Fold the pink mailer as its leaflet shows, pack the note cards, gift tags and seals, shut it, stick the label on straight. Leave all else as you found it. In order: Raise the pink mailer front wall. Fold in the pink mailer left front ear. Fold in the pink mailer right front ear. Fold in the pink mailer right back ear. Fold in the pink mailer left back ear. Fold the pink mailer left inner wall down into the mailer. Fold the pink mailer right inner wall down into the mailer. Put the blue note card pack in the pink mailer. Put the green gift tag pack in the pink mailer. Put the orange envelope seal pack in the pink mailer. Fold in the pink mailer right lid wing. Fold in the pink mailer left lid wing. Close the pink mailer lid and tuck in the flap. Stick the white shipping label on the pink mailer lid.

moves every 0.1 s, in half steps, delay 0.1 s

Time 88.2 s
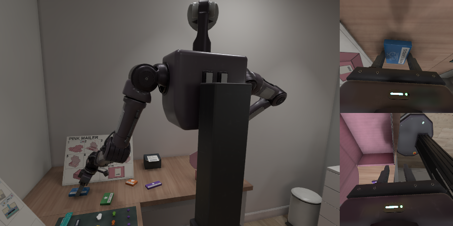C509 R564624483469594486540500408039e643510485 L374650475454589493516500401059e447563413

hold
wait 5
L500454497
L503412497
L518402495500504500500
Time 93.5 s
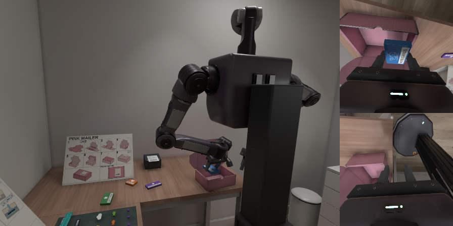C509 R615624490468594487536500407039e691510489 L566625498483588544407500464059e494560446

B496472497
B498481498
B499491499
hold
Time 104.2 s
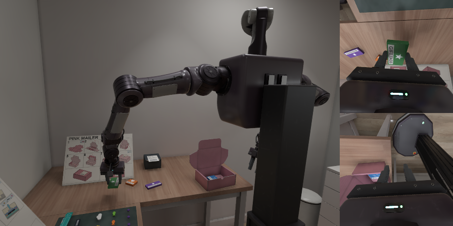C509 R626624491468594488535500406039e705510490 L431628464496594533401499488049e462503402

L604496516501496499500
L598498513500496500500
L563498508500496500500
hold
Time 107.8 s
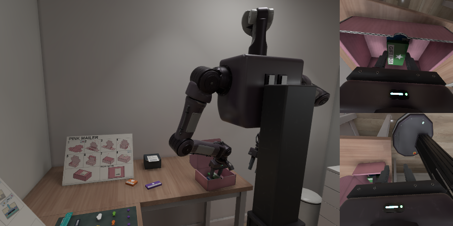C509 R626624492468594488535500406039e705510490 L574643508488594531407500464049e513564438

hold
hold
hold
hold
hold
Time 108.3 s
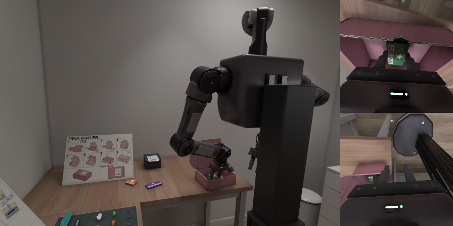C509 R626624492468594488535500406039e705510490 L574645508489594531407500464049e513565437

L498500496
hold
L497500497
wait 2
L500498497500500500512
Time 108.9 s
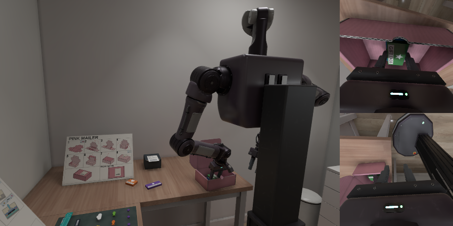C509 R626624492468594488535500406039e705510490 L574646508489594531407500464049e513565437

hold
hold
L499500499
hold
hold
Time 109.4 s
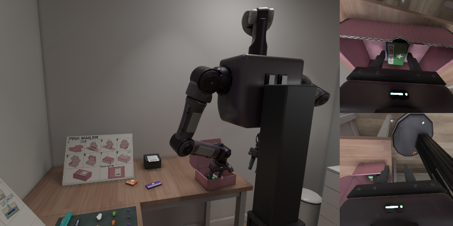C509 R626624492468594488535500406039e705510490 L574646508489595531407500464061e513565437

hold
L498454496
L496412496500500500510
L481408497500502500500
L463424493501506501500
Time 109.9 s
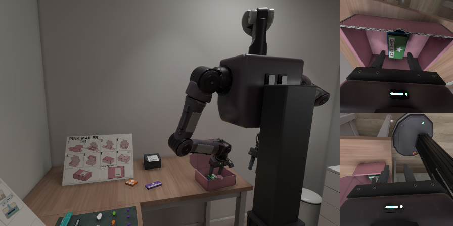C509 R626624492468594488535500406039e705510490 L573636508489595531407500464061e511564436

L434454492501512501500
L410484492500516500500
L399500489501516499500
L400502488503516500500
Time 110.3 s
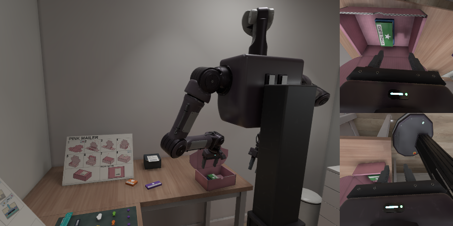C509 R626624492468594488535500406039e705510490 L560626507491594532404500472071e502562425

L400502488501516501500e476480437
L400502491501518501500
L400502491501518501500
L402500489501516501500
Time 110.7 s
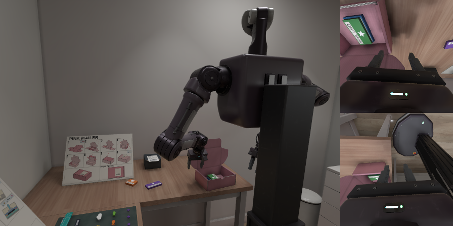C509 R626624492468594488535500406039e705510490 L538626505496594534401501485071e497558410

L399500489501516499500
L399502489501516499500e462472485
L402502489501516501500
L402500489501516501500
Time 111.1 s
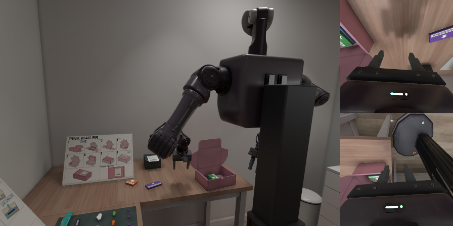C509 R626624491468594488535500406039e705510490 L516627503500594535400501498071e491552403

L402500489500516500500
L402500489500516500500
L400500491501516501500
L402500489501518501500
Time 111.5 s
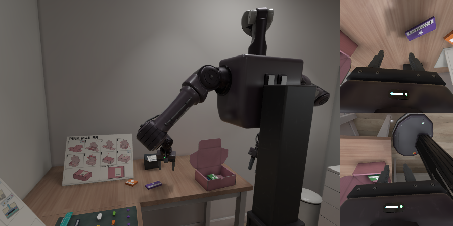C509 R626624492468594488535500406039e705510490 L491627500505593536401501513071e480542402

L402500489501518499500
L402500489501516499500
L402502489501516501500
L405504489501516501500
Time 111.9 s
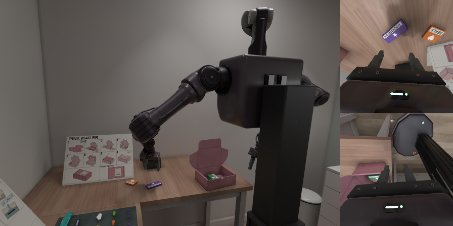C509 R626624492468594488535500406039e705510490 L472627499510593536403501524071e475537404

L405510489501516501500
L407520489501518501500
L419538494500518500500
L433552496500516500500
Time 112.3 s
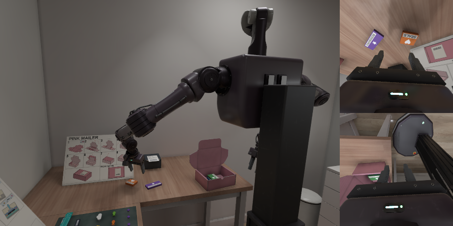C509 R626624491468594488535500406039e705510490 L450630497514593535407500537071e471535412

L457536496
L484512497500502503500
hold
L503496494
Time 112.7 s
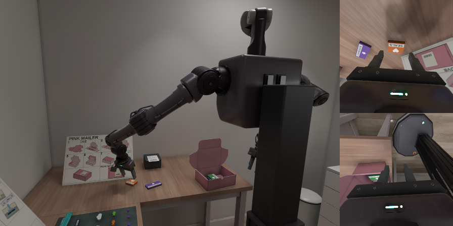C509 R626624492468594488535500406039e705510490 L440638497517592534410500544071e472537424

L501498496
L504520504
L506548514500498500497
L508550518
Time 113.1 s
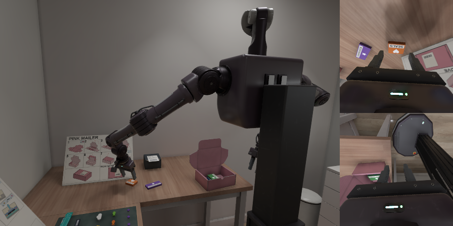C509 R626624491468594488535500406039e705510490 L441639496517593534410500544071e472538425

L508538512
L505526507
L506516505500500500497
L504508501
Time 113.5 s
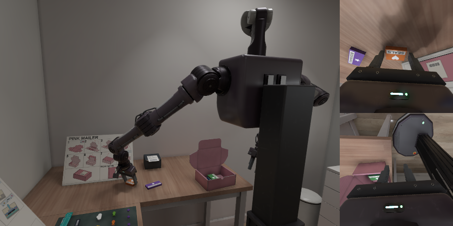C509 R626624492468594488535500406039e705510490 L442649500517592534410500543068e476541436

L501502499500500500497
L503498497
L504496498500500500497
hold
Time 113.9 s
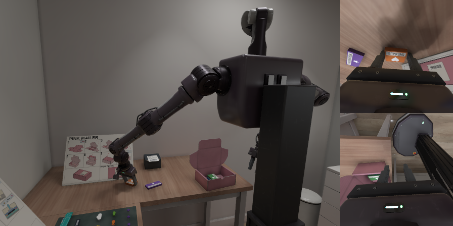C509 R626624491468594488535500406039e705510490 L442650500517592534410500544062e477541440

L501498499500500500497
hold
L501498499501500501497
hold
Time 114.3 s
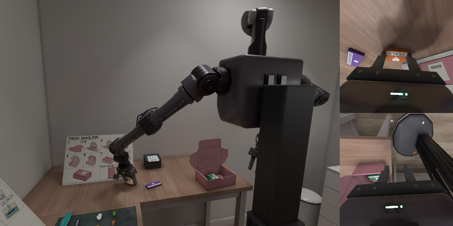C509 R626624491468594488535500406039e705510490 L442650500517592534410500544057e477541440

hold
hold
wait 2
L504498498
L507498498
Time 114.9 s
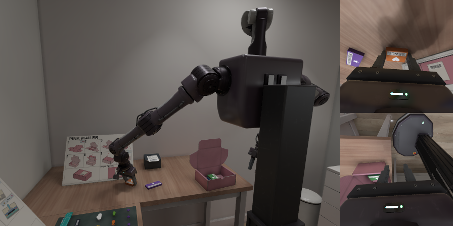C509 R626624492468594488535500406039e705510490 L442650500517592535410500544056e477541439

hold
hold
hold
L504462498
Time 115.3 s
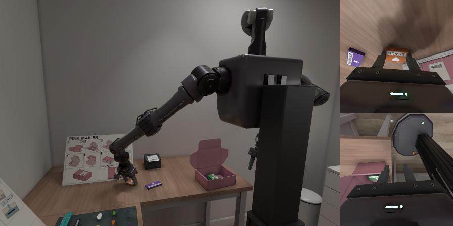C509 R626624492468594488535500406039e705510490 L442650500517592535410500544056e477542438

L503422497
L511406491500498500500
L531410490500494500500e485478421
L557432484500490500500
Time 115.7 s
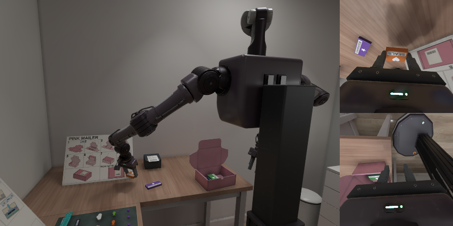C509 R626624491468594488535500406039e705510490 L445632499515593535409500541056e472537419

L583460480500488500500
L595482478500486500500
L598492478501484499500
L598496475501484499500
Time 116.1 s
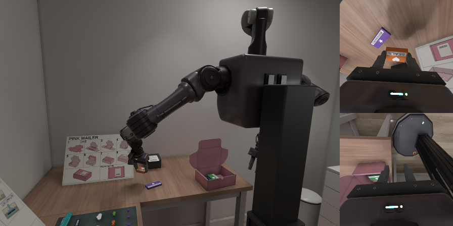C509 R626624491468594488535500406039e705510490 L462627495512593536405499533056e473535406

L598498475501484499500
L569498484501488499500
L528498493
L504498498500500500500
